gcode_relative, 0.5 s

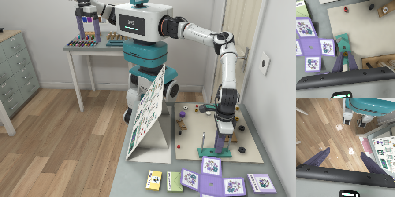R 355 -117 1167, 0 0 -100, 0 100 0, 128. L 365 687 841, 0 0 -100, -82 -57 0, 18. Base. Camera 1054 912 1539, -63 -56 -55, -65 76 -3

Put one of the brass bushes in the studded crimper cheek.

T2 G91 G1 X0.0 Y-0.1 Z-5.3 A0.0 B0.0 C0.0 S9.4
